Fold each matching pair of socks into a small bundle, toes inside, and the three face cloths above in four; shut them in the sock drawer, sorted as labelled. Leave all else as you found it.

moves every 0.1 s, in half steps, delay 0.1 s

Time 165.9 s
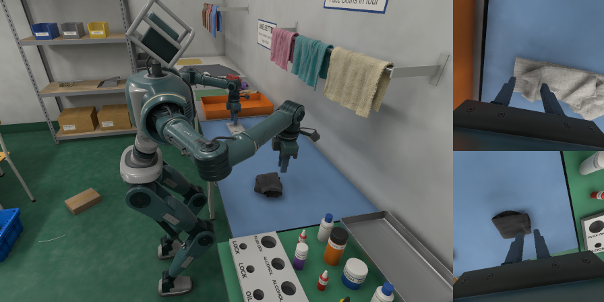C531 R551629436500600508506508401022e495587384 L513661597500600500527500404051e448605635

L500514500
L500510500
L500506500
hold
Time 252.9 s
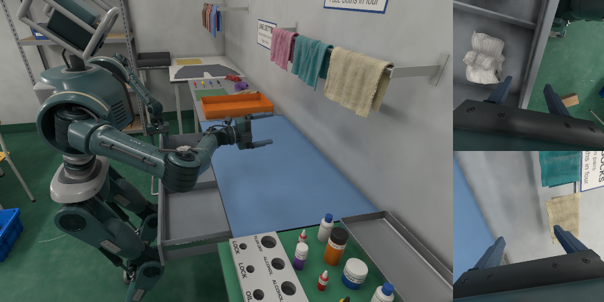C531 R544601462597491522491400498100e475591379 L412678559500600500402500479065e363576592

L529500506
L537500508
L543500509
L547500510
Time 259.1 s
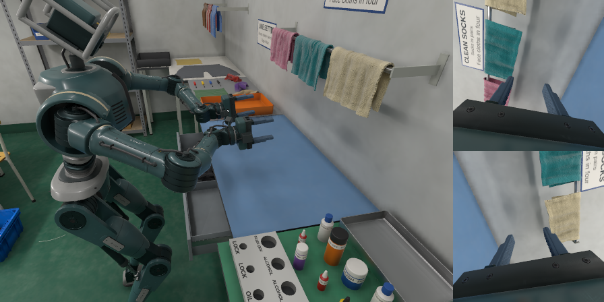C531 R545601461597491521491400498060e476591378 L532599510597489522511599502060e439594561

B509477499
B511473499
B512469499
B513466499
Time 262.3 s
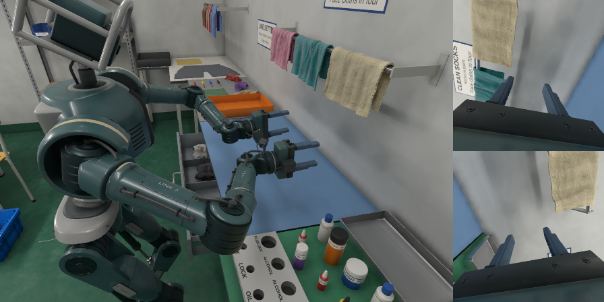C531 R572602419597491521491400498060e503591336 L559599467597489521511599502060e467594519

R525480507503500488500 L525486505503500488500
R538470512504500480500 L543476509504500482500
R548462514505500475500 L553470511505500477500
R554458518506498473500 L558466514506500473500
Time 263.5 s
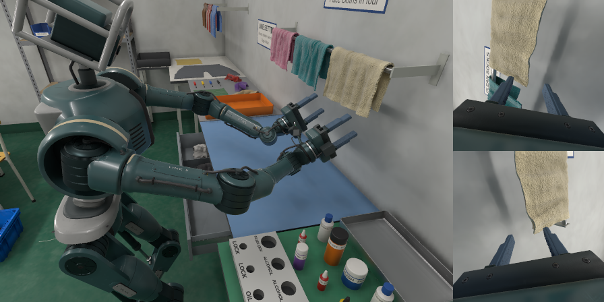C531 R599580427582446518447416489060e507591362 L588583473582445518553584511060e479593498

R506496501501500496500
hold
hold
R504488501 L507490504
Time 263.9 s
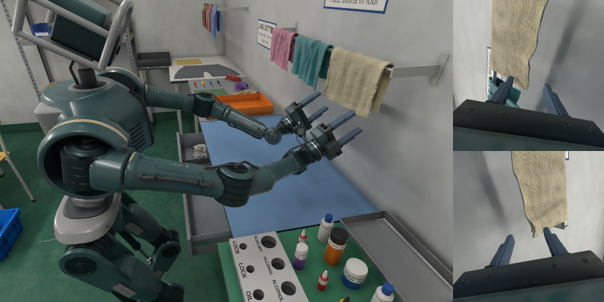C531 R601579428580442518444418488060e507591367 L590581474580443517556582512060e480593494

R508474500500500502500 L513478505
R510462502 L515468505
R508460500 L511464504502498500500
R506462501 L508464502
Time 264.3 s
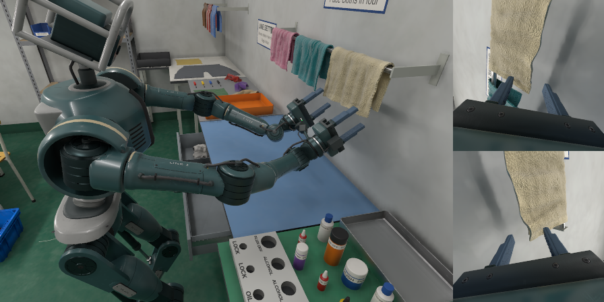C531 R602574428580443518444418488060e507589366 L592578475580443518556582512060e481591493

R502468500 L504470501500500500500
R502480500 L502482500
hold
hold
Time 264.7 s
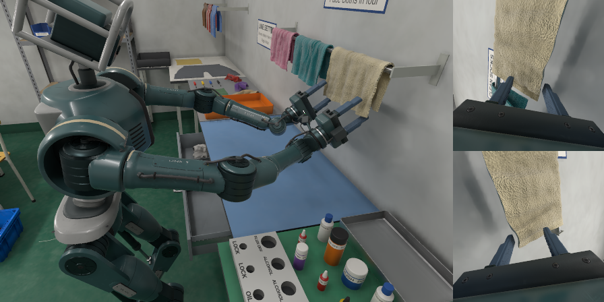C531 R603568428580443518444418488060e508586365 L594571475580443518556582513060e481588493

hold
hold
hold
R498502502
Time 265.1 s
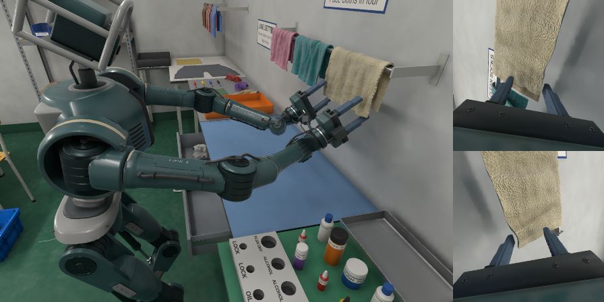C531 R603568428580443518444418488060e508586365 L594571475580443518556582513060e481588493

hold
hold
hold
R500500500500500500496 L500500500500500500496
hold
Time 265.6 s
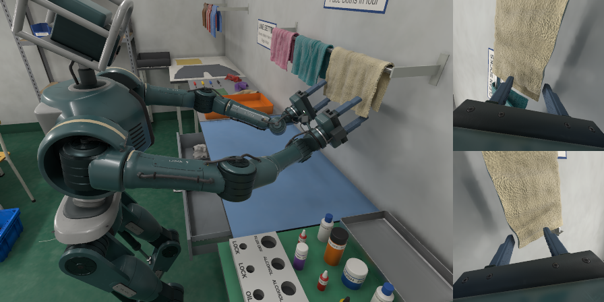C531 R603568429580443518444418488060e508586365 L594572475580443518556582513060e481588493

R500500500500500500496 L500500500500500500496
L500500500500500500496
R500500500500500500496 L500500500500500500496
L500500500500500500496
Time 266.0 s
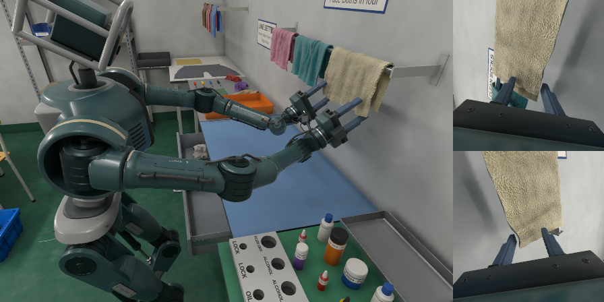C531 R603568428580443518444418488052e508586365 L594572475580443518556582513052e481588493

R500500500500500500496 L500500500500500500496
L500500500500500500496
R500500500500500500496 L500500500500500500496
L500500500500500500496
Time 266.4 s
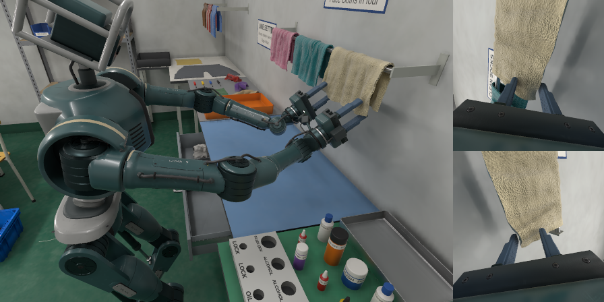C531 R603568428580443518444418488044e508586365 L594572475580443518556582513044e481588493

R500500500500500500496 L500500500500500500496
L500500500500500500496
R500500500500500500496 L500500500500500500496
L500500500500500500496
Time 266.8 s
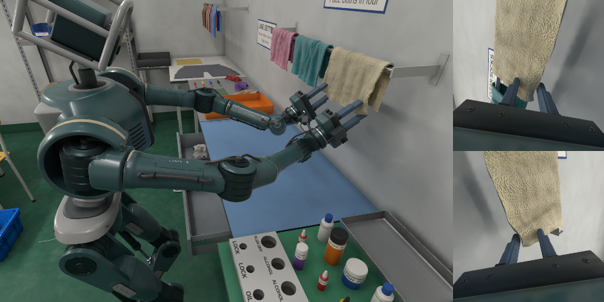C531 R603568428580443518444418488036e508586365 L594572475580443518556582513036e481588493

R500500500500500500496 L500500500500500500496
L500500500500500500496
R500500500500500500496 L500500500500500500496
L500500500500500500496
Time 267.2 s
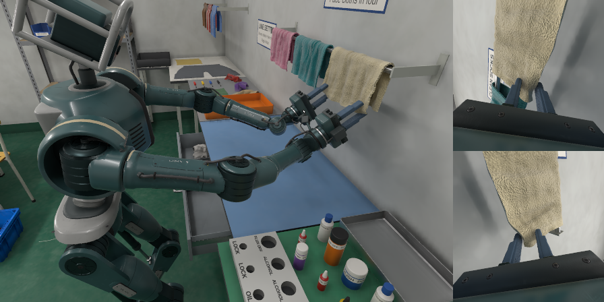C531 R603568428580443518444418488028e508586365 L594572475580443518556582513028e481588493

R500500500500500500496 L500500500500500500496
L500500500500500500496
R500500500500500500496 L500500500500500500496
L500500500500500500496
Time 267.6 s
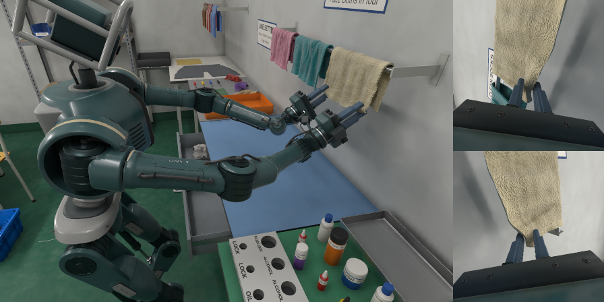C531 R603568428580443518444418488020e508586365 L594572475580443518556582513020e481588493

R500500500500500500496 L500500500500500500496
L500500500500500500496
R500500500500500500497
L500500500500500500497
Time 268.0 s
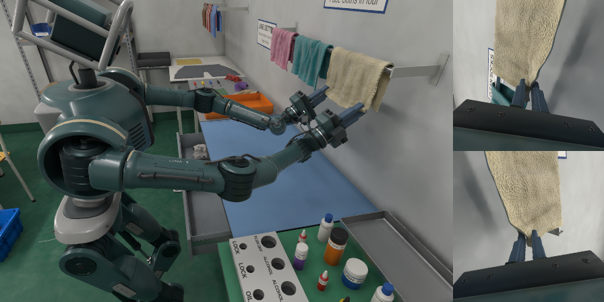C531 R603568428580443518444418488013e508586365 L594572475580443518556582513013e481588493

R500500500500500500497
L500500500500500500497
R500500500500500500497
hold
hold
L500500500500500500497
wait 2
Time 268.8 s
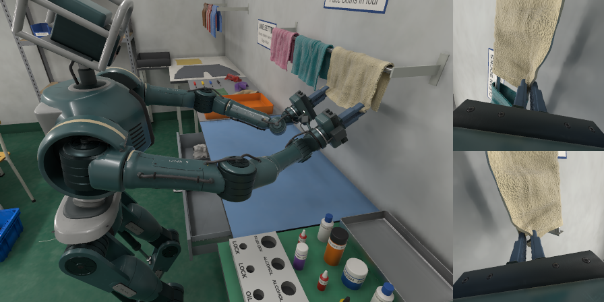C531 R603568428580443518444418488011e508586365 L594571475580443518556582513008e481588493

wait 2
R492498498499500504500 L490498498500500502500
R482498496499502506500 L480496496499500506500
R471496492498502508500 L469492493498500508500e486490548
R465498491498500510500 L463490492498500510500
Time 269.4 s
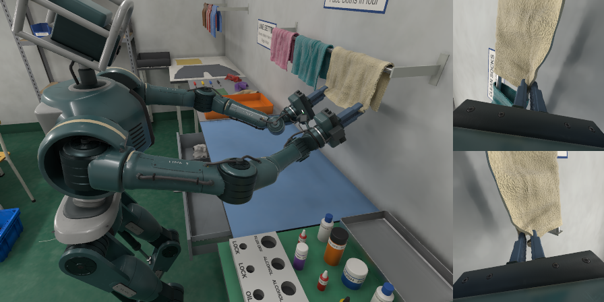C531 R601568428582445518446417488011e508586363 L592571475581444518554583512008e480588496

R460494487499500512500e499488449 L457490491497500514500
R453492488497500514500e496484444 L449488489497500516500
R443492488496500518500e494482441 L442486486497500516500
R438490485496500520500 L436484484496500518500
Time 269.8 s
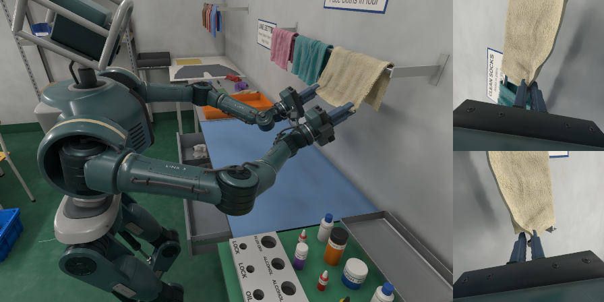C531 R593567426586452519454412490011e508584352 L583569473586452519546588511008e476586508

R436486484495500522500 L432482483495500522500
R434484484495500523500 L432482485495500525500e477474542
R432480483495500525500 L432482485495502525500e480468535
R432480483495500525500 L430482483495500525500
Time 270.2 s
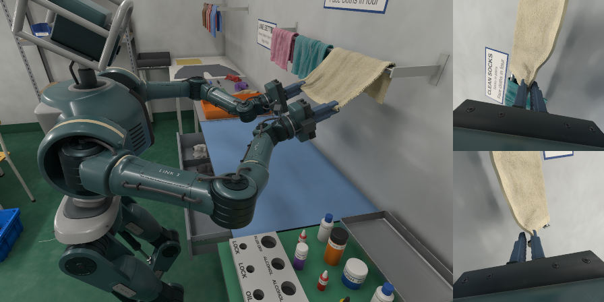C531 R577564422593469520470405493007e505579338 L567565469593469521530595507009e470581519

R430480485495500525497e492464472 L430484485493500525500
R430484485495500525500e491464476 L430486485492500527500e492484510
R430482485494500527500e492464480 L430486485492500529500e494472511
R430486483495502532500e493464484 L428488485493500531500e496468507
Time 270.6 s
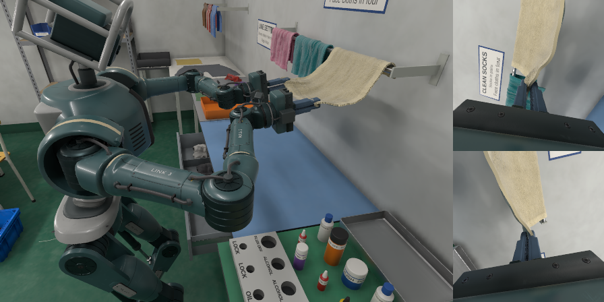C531 R564561419597485521486401497003e504573333 L554562467597485521514599503009e468578522

R426488484494500536500e493462492 L426488484493500533500e497464503
R424490484492500537506e493460494 L424490484492500535500e503464497
R426492484492500537500e494458499 L426490484492500537500
R432494485492500537500 L430494485492500537500
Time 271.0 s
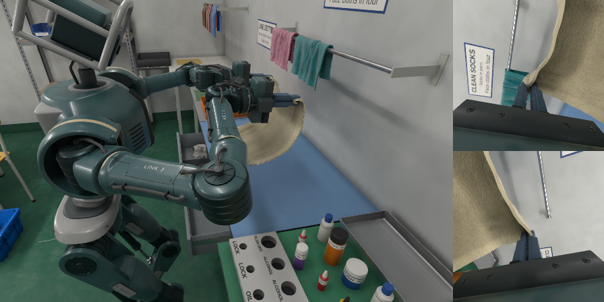C531 R549558416597510521510400502004e502566331 L538560463597509521491600498009e467571523

R443500490492500537500 L441502487492500537500
R451510492492500537500 L451512490490500537500e504472489
R459528493492500537500 L461528492491498535500e499468494
R462544494492500535500 L463544492493498533500e496474501
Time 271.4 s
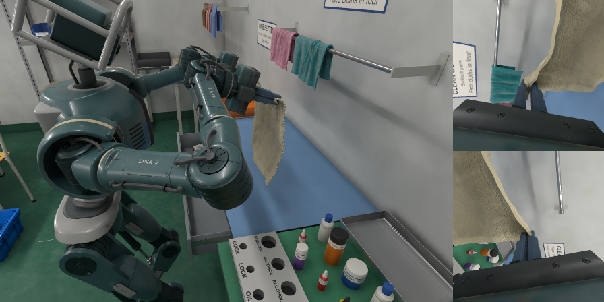C531 R536558413591536520535407507004e502559332 L525560461591536520465593493009e468565521

R468554495493502531500 L469556493493500531500e493484505
R474560497494500527500 L476560497494500527500e490488510
R482560496495500523500e499508496 L484558499495500523500e492494510
R486556497495500522500e496496491 L488554497496500520500e492492509
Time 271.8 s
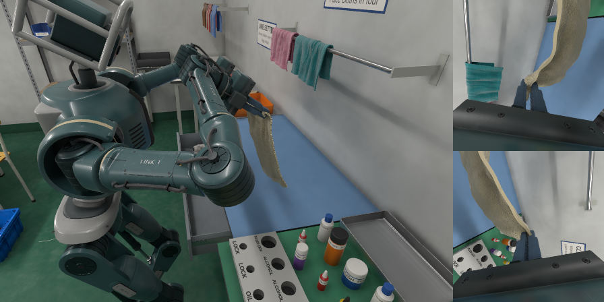C531 R529569412581556518555417512004e502560333 L519571460581556518446583488009e467560522

R490546498496500518500e497498493 L491548496496500518500e492490507
R492538498497500514500 L492538498497500514500e495496505
R496522499 L498522500e497500503
R500508500 L500508500e500502502
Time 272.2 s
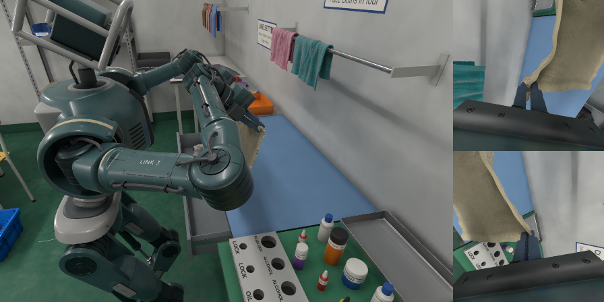C531 R527579412573566516565425514004e502561332 L516581459574566517436575486009e465559523

hold
hold
E500502
E500515
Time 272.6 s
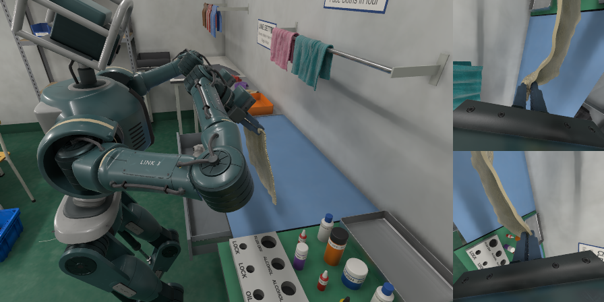C531 R527580412573567516565426514004e502561332 L516582459573566516435575486009e465559523

E500538
E500556
E500556
hold
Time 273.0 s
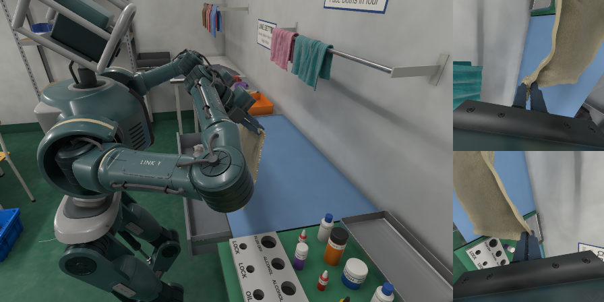C531 R527580412573567516565426514004e502561332 L516582459573566516435575486009e465559523

hold
hold
hold
hold
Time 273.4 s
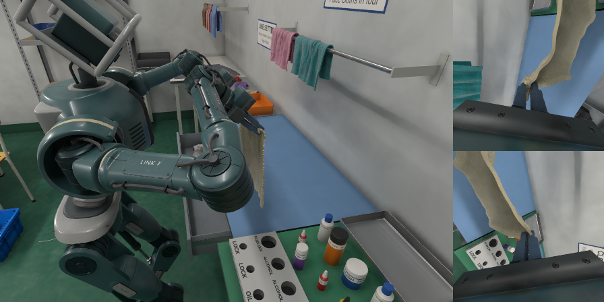C531 R527580412573567516565426514004e502561332 L516582459573566516435575486009e465559523

hold
hold
hold
hold
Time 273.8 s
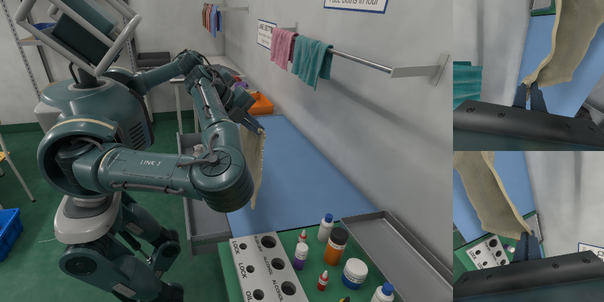C531 R527580412573567516565426514004e502561332 L516582459573566516435575486009e465559523

hold
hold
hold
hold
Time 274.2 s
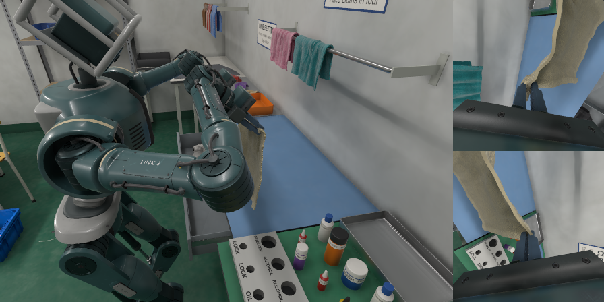C531 R527580412573567516565426514004e502561332 L516582459573566516435575486009e465559523

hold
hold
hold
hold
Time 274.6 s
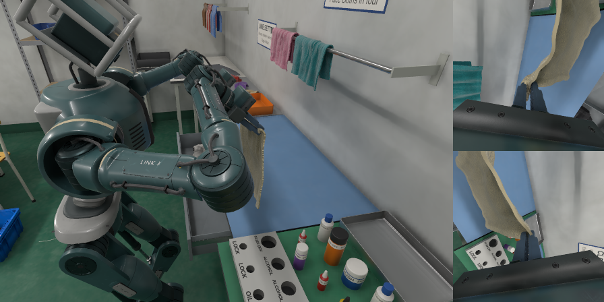C531 R527580412573567516565426514004e502561332 L516582459573566516435575486009e465559523

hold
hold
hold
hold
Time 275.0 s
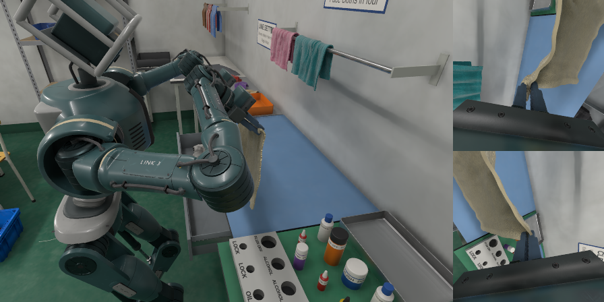C531 R527580412573567516565426514004e502561332 L516582459573566516435575486009e465559523

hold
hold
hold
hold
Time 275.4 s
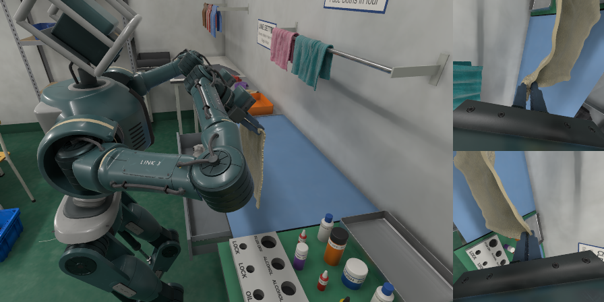C531 R527580412573567516565426514004e502561332 L516582459573566516435575486009e465559523

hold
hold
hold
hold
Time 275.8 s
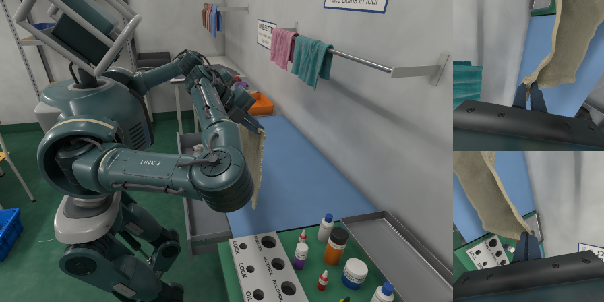C531 R527580412573567516565426514004e502561332 L516582459573566516435575486009e465559523

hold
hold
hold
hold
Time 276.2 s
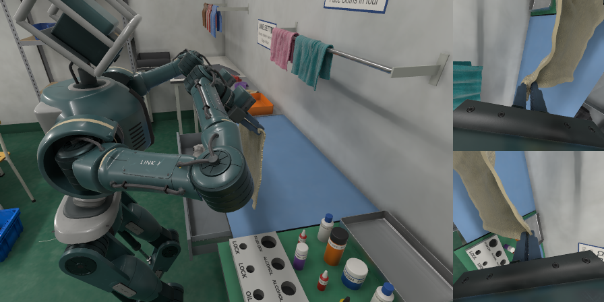C531 R527580412573567516565426514004e502561332 L516582459573566516435575486009e465559523

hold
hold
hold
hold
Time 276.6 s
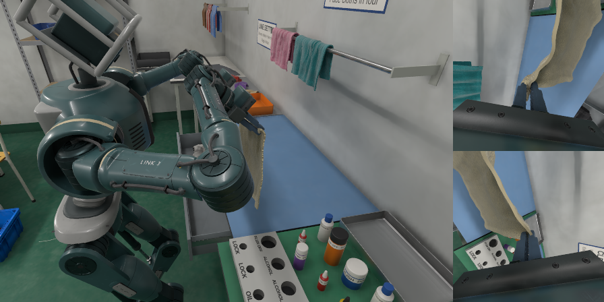C531 R527580412573567516565426514004e502561332 L516582459573566516435575486009e465559523

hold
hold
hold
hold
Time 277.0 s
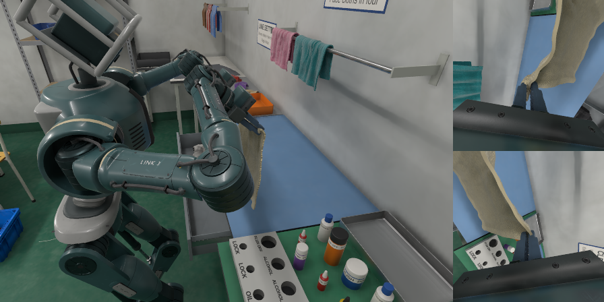C531 R527580412573567516565426514004e502561332 L516582459573566516435575486009e465559523

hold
R490508498500500502500 L492508498500500502500
R482516496 L482518496e495492503
R477524495500500502500 L477526495e493486503
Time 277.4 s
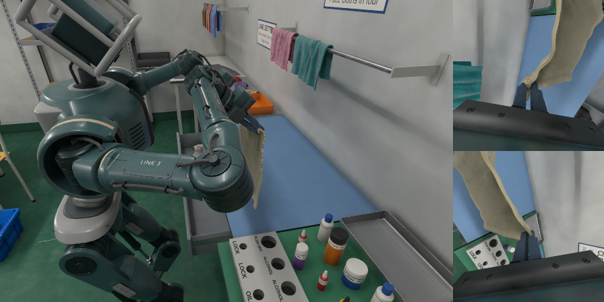C531 R526580412573567516566426514004e502561332 L516582459573567516435574486009e465559523

R477528493 L477528495500500502500e495492503
R479534493500500502500 L479532493e502506500
R481538494499500504500 L483538494497500503500e502512500
R487540495499500504500 L486542497497500503500e502516500
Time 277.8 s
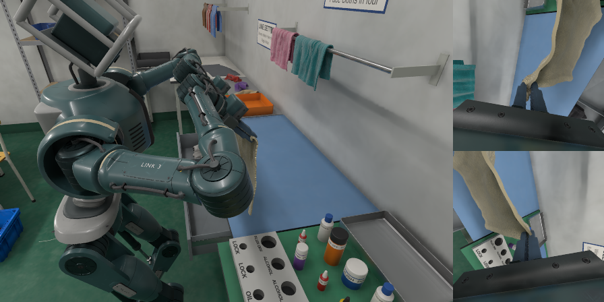C531 R521586410572568516566426514004e502564331 L511588458572568516434574486009e465558524

R492542498499500504500 L492542498499500504500e503520503
R502542500499500504500 L502542500499500504500
R512542503499500504500 L514542503499500504500
R529540506499500504500 L529540508499500504500
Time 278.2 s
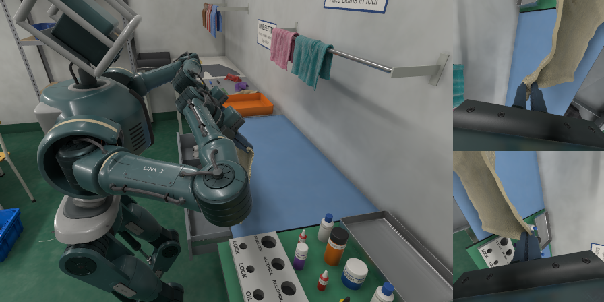C531 R520595410570570515568428515004e502568331 L510597457570570515432572485009e465562524

R541538511 L543536511
R545538512500500502500 L547536512
R543538511 L543538509
R541538509 L539538508
